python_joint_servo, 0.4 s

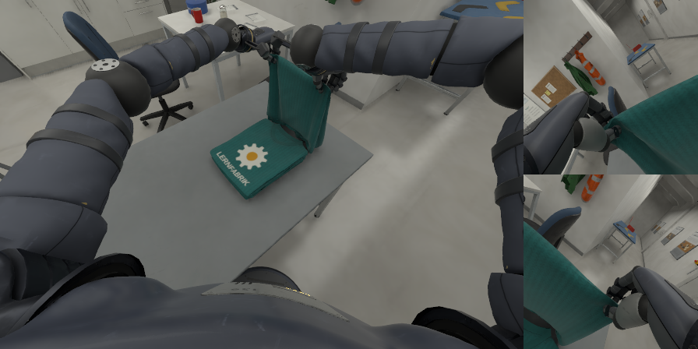R joints 106 13 -111 80 57 -87 105, 675 -93 1131, 21 -14 -97, 79 -56 25, 3, tips 14 40 123, 21 59 126, 4 58 125, -12 55 123, -27 54 109. L joints 89 18 -93 44 107 -22 -17, 824 74 1130, 40 -26 -88, -74 48 -48, 1, tips 22 -45 122, 19 -63 127, 4 -58 125, -13 -53 122, -27 -55 110. Torso joints 778. Base. Head 8 57. Camera 120 11 1475, 53 8 -84, 15 -99 0
right.servo_j([1.846, 0.223, -1.929, 1.400, 1.002, -1.524, 1.837])
right.gripper.move(0.003)
right.move_thumb(0.014, 0.040, 0.123)
right.move_index(0.021, 0.059, 0.126)
right.move_middle(0.004, 0.058, 0.125)
right.move_ring(-0.012, 0.055, 0.123)
right.move_little(-0.027, 0.054, 0.109)
left.servo_j([1.550, 0.311, -1.630, 0.776, 1.862, -0.381, -0.289])
left.gripper.move(0.001)
left.move_thumb(0.022, -0.045, 0.122)
left.move_index(0.019, -0.063, 0.127)
left.move_middle(0.004, -0.058, 0.125)
left.move_ring(-0.013, -0.053, 0.122)
left.move_little(-0.027, -0.055, 0.110)
torso.move(0.778)
base.move(0.000, 0.000, 0.000)
head.move(0.148, 1.001)

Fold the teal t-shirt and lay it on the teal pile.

right.servo_j([1.845, 0.179, -1.938, 1.488, 0.997, -1.599, 1.952])
right.gripper.move(0.000)
right.move_thumb(0.018, 0.068, 0.110)
right.move_index(0.020, 0.040, 0.118)
right.move_middle(0.005, 0.050, 0.121)
right.move_ring(-0.013, 0.052, 0.121)
right.move_little(-0.027, 0.055, 0.109)
left.servo_j([1.557, 0.460, -1.656, 0.978, 1.843, -0.378, -0.261])
left.gripper.move(0.000)
left.move_thumb(0.020, -0.069, 0.110)
left.move_index(0.020, -0.041, 0.118)
left.move_middle(0.005, -0.051, 0.122)
torso.move(0.782)
